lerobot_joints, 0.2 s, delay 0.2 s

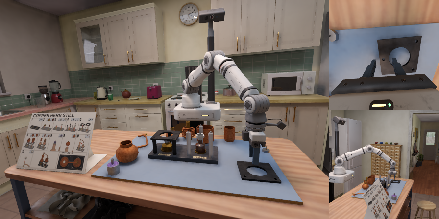R joints -30 61 66 0 53 117, 659 338 46, 0 0 -100, 100 4 0, 47. Torso joints 583. Base. Camera 1360 196 402, -93 -30 -20, -29 95 -7
{"j1.pos": -29.5, "j2.pos": 61.4, "j3.pos": 65.6, "j4.pos": -0.3, "j5.pos": 53.0, "j6.pos": 117.5, "grip.pos": 43, "t1.pos": 583.2, "forward.pos": 0.0, "left.pos": 0.0, "turn_left.pos": 0.0}

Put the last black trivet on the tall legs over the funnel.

{"j1.pos": -29.5, "j2.pos": 61.6, "j3.pos": 65.7, "j4.pos": -0.3, "j5.pos": 52.5, "j6.pos": 117.4, "grip.pos": 43, "t1.pos": 583.1, "forward.pos": 0.0, "left.pos": 0.0, "turn_left.pos": 0.0}
